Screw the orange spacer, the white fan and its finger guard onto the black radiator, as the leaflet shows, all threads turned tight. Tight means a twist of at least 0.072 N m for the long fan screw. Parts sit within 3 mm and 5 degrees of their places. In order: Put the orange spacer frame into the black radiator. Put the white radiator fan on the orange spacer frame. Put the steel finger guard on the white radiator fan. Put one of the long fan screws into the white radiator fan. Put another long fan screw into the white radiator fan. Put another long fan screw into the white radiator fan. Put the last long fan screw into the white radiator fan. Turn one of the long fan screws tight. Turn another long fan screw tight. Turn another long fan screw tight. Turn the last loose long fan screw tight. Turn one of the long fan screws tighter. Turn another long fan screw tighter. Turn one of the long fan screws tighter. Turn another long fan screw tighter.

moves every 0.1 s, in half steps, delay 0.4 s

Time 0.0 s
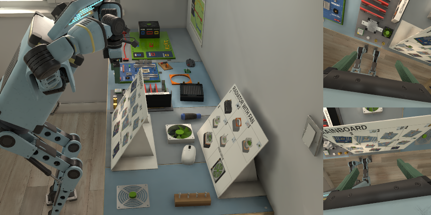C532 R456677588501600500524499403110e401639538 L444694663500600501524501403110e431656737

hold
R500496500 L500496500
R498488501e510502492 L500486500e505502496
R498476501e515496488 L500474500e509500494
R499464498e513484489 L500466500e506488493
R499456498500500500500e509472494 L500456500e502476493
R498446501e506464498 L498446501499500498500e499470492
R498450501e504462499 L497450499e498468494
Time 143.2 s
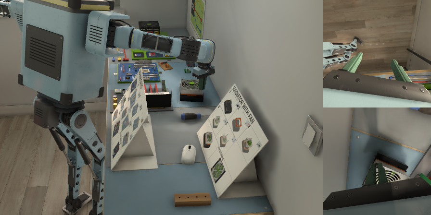C532 R560741683501600500414501449008e532658615 L344696766498600500520500598082e274650738

R501500498500604500500
R500500500500564500500
R498500499498522499500
hold
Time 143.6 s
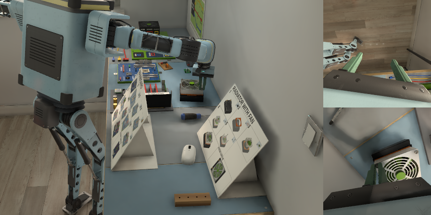C532 R560741683501600500404501530008e532658615 L344696766498600500520500598082e274650738

R498500499500500500500
hold
R499500497500492500510
R498500499500458500506
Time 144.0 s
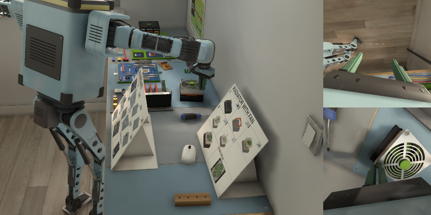C532 R560741683501600500423501564008e532658615 L344696766498600500520500598082e274649738

R500500500499422502500
R502500501499406502500
R500500500500402500500e501494503
R499500502500400500500
R500498500500402500500
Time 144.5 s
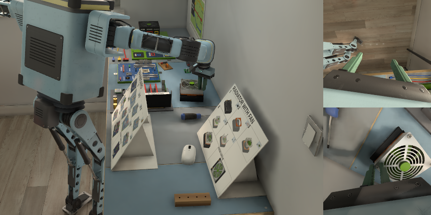C532 R560741682502600500415501553014e532658615 L344696766498600500520500598082e274649738

R500500500500402500500
R500500500500402500500
R500500500500402500500
R500500500500402500500
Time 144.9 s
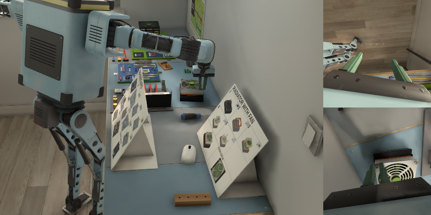C532 R560741683501600500401501483014e532658615 L344696766498600500520500598082e274649738

R500500500500402500500e501494503
R500500500498402499500
R500500500498402499500
R500500500499400502500
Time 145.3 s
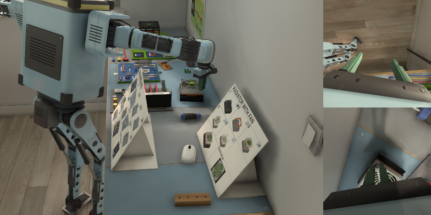C532 R560741683501600500439501421014e532658615 L344696766498600500520500598082e274649738

R500500500499400502500
R500500500500402500500
R500500500500402500500e502494501
R500500500500410500500
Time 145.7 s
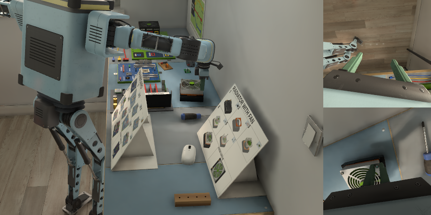C532 R560741683502600500509499400014e532658615 L344696766498600500520500598082e274649738

R500500500500444500500
R500500500500480500500
hold
hold
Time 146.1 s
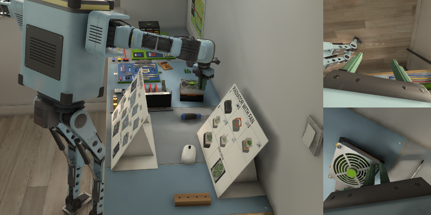C532 R560741682501600500575499433014e532657615 L344696766498600500520500598082e274649738

R500500500500548500486
R500500500500594500500
R500500500500608500500
R500500500500610500500
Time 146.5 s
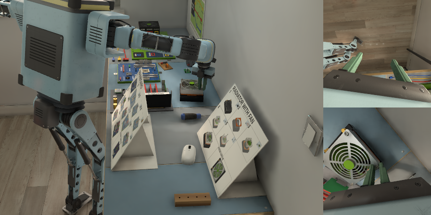C532 R560741683501600500589499454014e532657615 L344696766498600500520500598082e274650738

R500500500500610500500e500496500
R500500500500610500500
R500500500501610498500
R500500500501612498500
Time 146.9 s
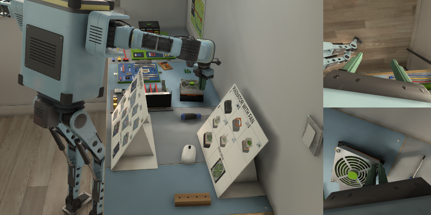C532 R560741683501600500552499414008e532658615 L344696766498600500520500598082e274650738

R500500500500612500500
R500500500502610501500
R500500500500610500500e500496500
R501500498500610500500
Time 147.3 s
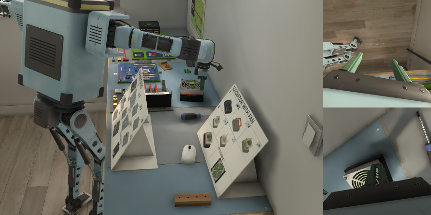C532 R560741683501600500471500404008e532658615 L344696766498600500520500598082e274650738

R501500498500610500500
R501500498501610498500
R500500500501610498500
R500500500500604500500
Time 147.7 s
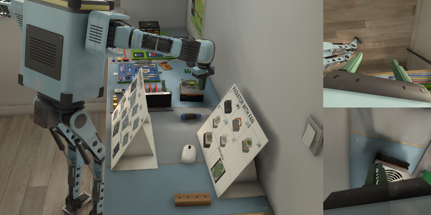C532 R560741683501600500409501458008e532658615 L344696766498600500520500598082e274650738

R500500500500564500500e501496503
R500500500500522500500
hold
hold
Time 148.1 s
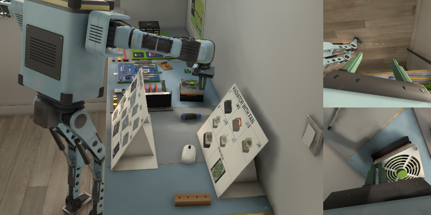C532 R560741683502600500408501539008e532659615 L344696766498600500520500598082e274650738

R500500500500454500510
R500500500500408500506
R500500500500390500500
R500500500498390499500
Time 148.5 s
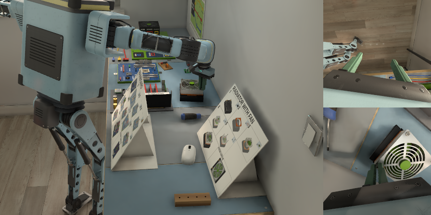C532 R560741683501600500423501563008e532658615 L344696766498600500520500598082e274650738

R499500497498390499500e501494503
R498500499499390502500
R500498500499390502500
R500500500500388500500
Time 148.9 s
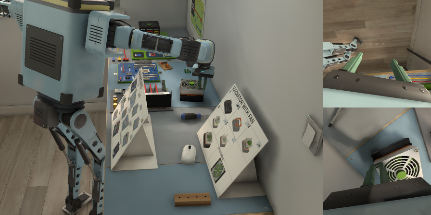C532 R560741683501600500401501513014e532659615 L344696766498600500520500598082e274650738

R502500501500388500500
R502500501500390500500
R500500500500390500500e501494503
R500500500500390500500
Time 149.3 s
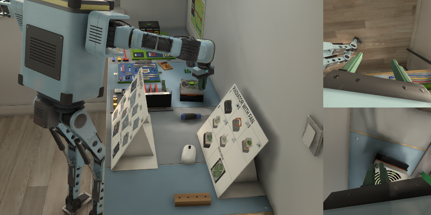C532 R560741683501600500423501436014e532658615 L344696766498600500520500598082e274650738

R500500500498390499500
R498502499498390499500
R499500502500390500500
R500500500499398502500
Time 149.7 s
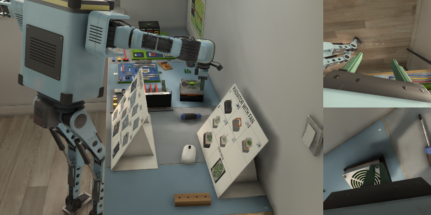C532 R560741683501600500497500400014e532658615 L344696766498600500520500598082e274650738

R500500500500436500500
R500500500500476500500
hold
hold
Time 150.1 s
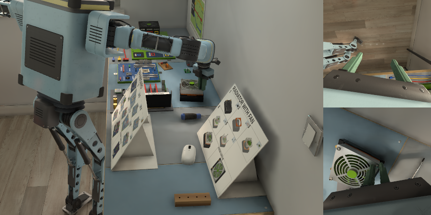C532 R560741683502600500572499431014e532658615 L344696766498600500520500598082e274649738

R500500500500548500486e501494503
R500500500500594500500
R500500500500610500500
R502500501500610500500
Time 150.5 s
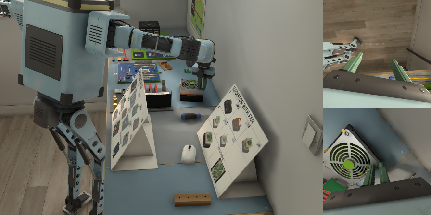C532 R560741683501600500589499455014e532658615 L344696766498600500520500598082e274649738

R502500501500610500500
R502500501501610498500
R502500501501610498500e500496500
R500500500500612500500
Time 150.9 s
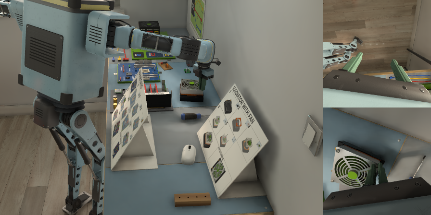C532 R560741683501600500551499414008e532658616 L344696766498600500520500598082e274649738

R501500498500612500500
R501500498501610498500
R501500498501610498500
R501500498500610500500
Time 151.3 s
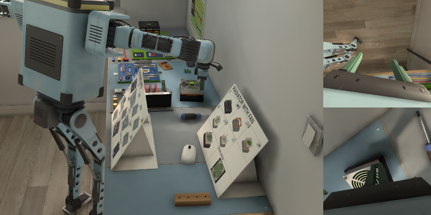C532 R560741683501600500471500404008e532658616 L344696766498600500520500598082e274649738

R501500498500610500500e502496501
R501500498500610500500
R501500498500612500500
R499500497500604500500
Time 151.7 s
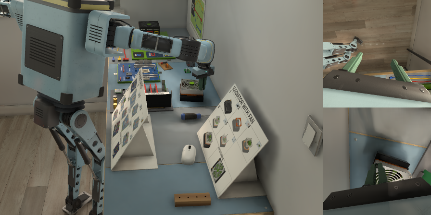C532 R560741683501600500409501458008e532658615 L344696766498600500520500598082e274649738

R499498497500564500500
R499498497500522500500
hold
R500498500
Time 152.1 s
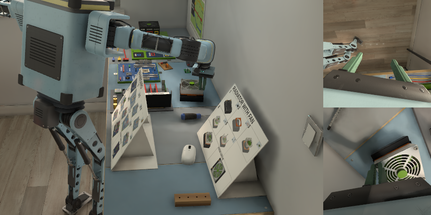C532 R560741683501600500408501539008e532658615 L345696766498600500520500598082e274650738

R500498500500492500510
R500498500500454500506
R500500500498412499500
R500502500498392499500e501494504
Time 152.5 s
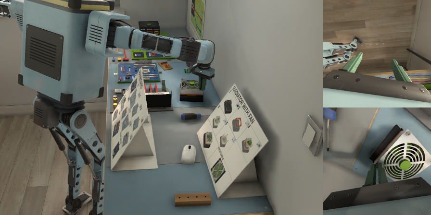C532 R560741683501600500423501564008e532659615 L345696766498600500520500598082e274650738

R499500502500390500500
R500500500499390502500
R500502500499390502500
R500500500500390500500
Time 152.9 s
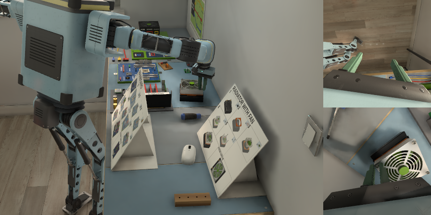C532 R560741682502600500406501534014e532659615 L344696766498600500520500598082e274650738

R500500500500388500500
R500500500500388500500e501494503
R500500500500390500500
R500500500500390500500
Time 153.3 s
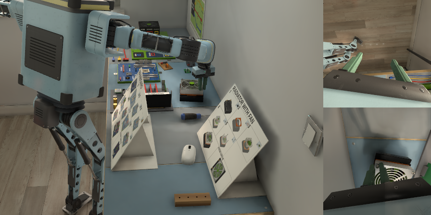C532 R560741683501600500412501453014e532658615 L344696766498600500520500598082e274649738

R500500500500390500500
R500498500498390499500
R500500500498390499500
R500500500500390500500e501494503
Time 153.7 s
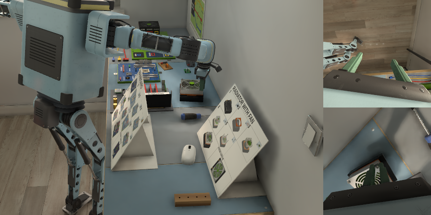C532 R560741683501600500476500403014e532658615 L344696766498600500520500598082e274649738

R500500500500396500500
R500500500500436500500
R498502499499478502500
hold
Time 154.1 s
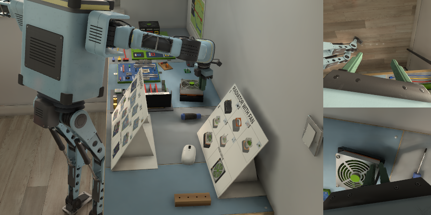C532 R560741683502600500556499417014e532658615 L344696766498600500520500598082e274649738

hold
R500500500500546500486
R500500500500594500500
R500500500500610500500
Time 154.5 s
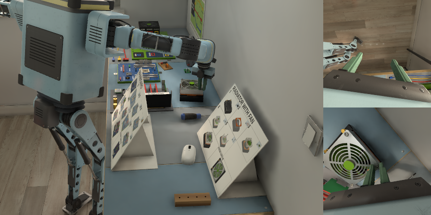C532 R560741682501600500589499454014e532657615 L344696766498600500520500598082e274649738

R500500500500610500500
R500500500500610500500e501496503
R499500502500610500500
R499500502500610500500
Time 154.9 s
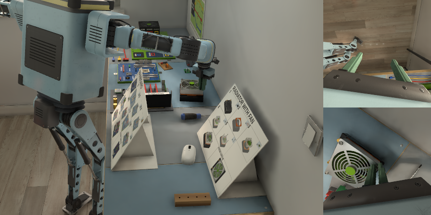C532 R560741683501600500568499427008e532658615 L344696766498600500520500598082e274649738

R499500502501610498500
R499500502501610498500
R499500502500612500500
R499500502502612501500
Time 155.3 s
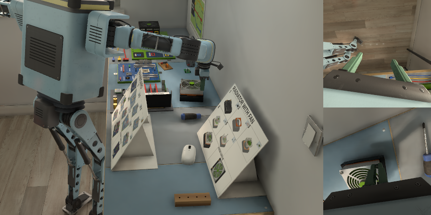C532 R560741682501600500491500400008e532657616 L344696766498600500520500598082e274649738

R501500503503610499500e502496501
R501500503501610498500
R501500503501610498500
R501500503503610499500
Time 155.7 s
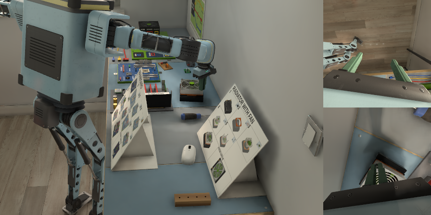C532 R560741682501600499420500440008e532658615 L344696766498600500520500598082e274649738

R501500503503602499500
R501500503500564500500
R501500503500524500500
hold
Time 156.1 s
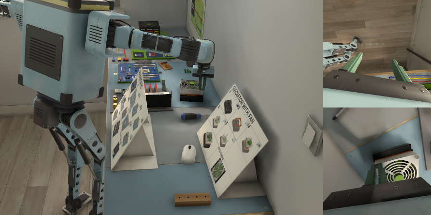C532 R560741682501600499402501519008e532658615 L344696766498600500520500598082e274650738

hold
R501500503500458500510
R501500503500416500506e501494503
R501500503500400500500
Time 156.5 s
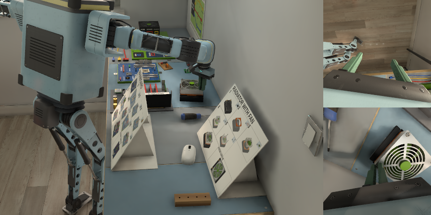C532 R560741682501600499423501564008e532659615 L344696766498600500520500598082e274650738

R500500500500400500500
R501500498500402500500
R501500498500402500500
R500500500500402500500
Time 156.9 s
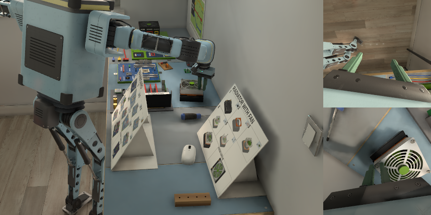C532 R560741683501600499408501538014e532658616 L344696766498600500520500598082e274650738

R500500500500402500500e501494503
R500500500499402502500
R500500500499402502500
R500502500500402500500
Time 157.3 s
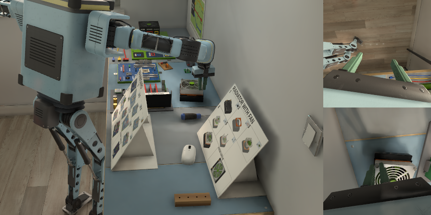C532 R560741683502600500406501465014e532658615 L344696766498600500520500598082e274650738

R500500500500402500500
R500500500500402500500
R500500500500402500500
R501500498500400500500e501494503
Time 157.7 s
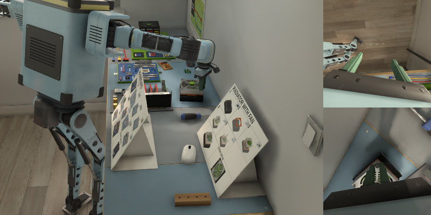C532 R560741683501600500455500411014e532658616 L344696766498600500520500598082e274650738

R501500498498400499500
R502500501498402499500
R499502502500410500500
R500500500500444500500
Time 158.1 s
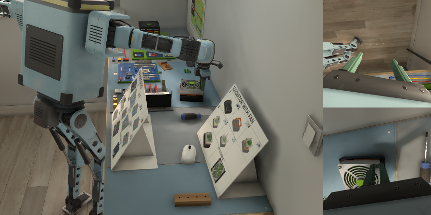C532 R560741683501600500528500404014e532658615 L344696766498600500520500598082e274650738

R500500500500480500500
R500500500
hold
R500500500500508500486
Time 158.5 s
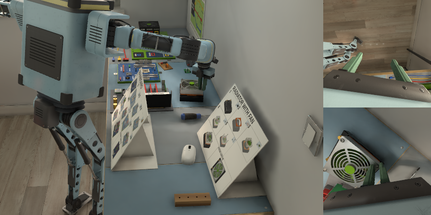C532 R560741683501600500585499447014e532658616 L344696766498600500520500598082e274649738

R500500500500546500500
R500500500500588500500
R500500500500608500500e501496503
R500500500500610500500
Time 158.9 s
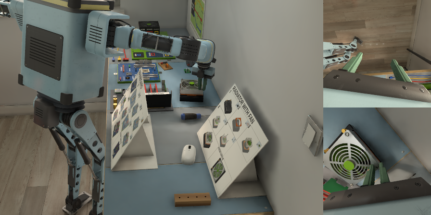C532 R560741683501600500589499455014e532658615 L344696766498600500520500598082e274649738

R500500500500610500500
R499500502500610500500
R499500502501612498500
R499500502501612498500
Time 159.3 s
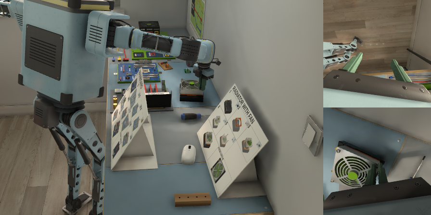C532 R560741683501600500561499420008e532658616 L344696766498600500520500598082e274649738

R499500502500610500500e500496500
R499500502502610501500
R499500502501610498500
R499500502501610498500
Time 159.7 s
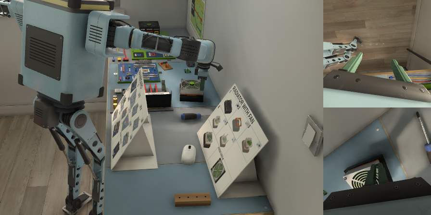C532 R560741682501600499471500404008e532658615 L344696766498600500520500598082e274649738

R501500503500610500500
R501500503500612500500
R501500503501612498500e500496500
R501500503501602498500
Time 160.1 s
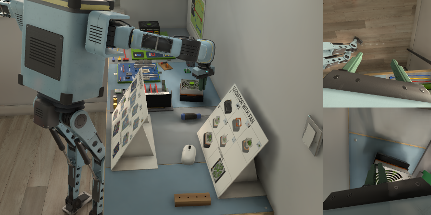C532 R560741682501600500410501457008e532658615 L344696766498600500520500598082e274650738

R501500503501564498500
hold
hold
R501500503500500500500
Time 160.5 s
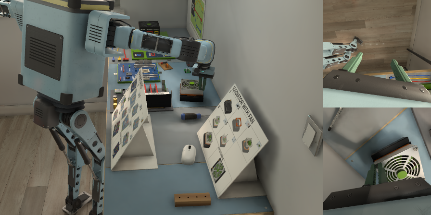C532 R560741682501600499408501539008e532658615 L344696766498600500520500598082e274649738

hold
R501500503500492500510
R501500503500452500506
R500502500500410500500
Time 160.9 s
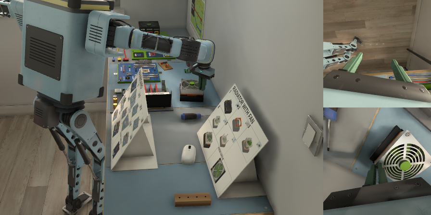C532 R560741682501600500423501563008e532658615 L344696766498600500520500598082e274649738

R499502497500392500500
R499500497500390500500
R501500498500390500500e502494501
R500500500500390500500
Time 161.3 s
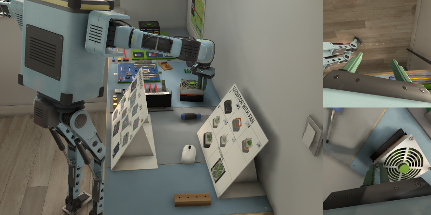C532 R560741683501600499410501543014e532659616 L344696766498600500520500598082e274649738

R500500500500390500500
R501500498500390500500
R501500498498390499500
R500500500498390499500
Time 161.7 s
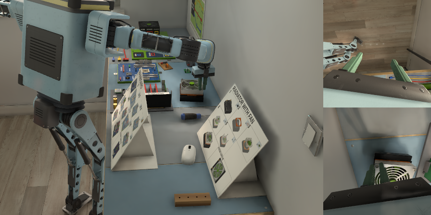C532 R560741683501600500408501462014e532658615 L344696766498600500520500598082e274650738

R499500502499390502500e502494505
R500500500499390502500
R502500501500390500500
R500500500500390500500
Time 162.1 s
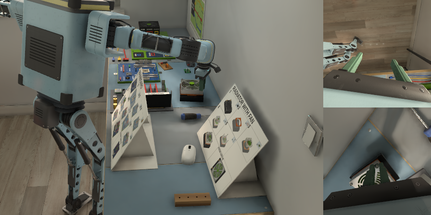C532 R560741682502600500466501406014e532658615 L344696766498600500520500598082e274650738

R500500500500390500500
R500500500500396500500
R500500500498436499500
R500500500498478499500
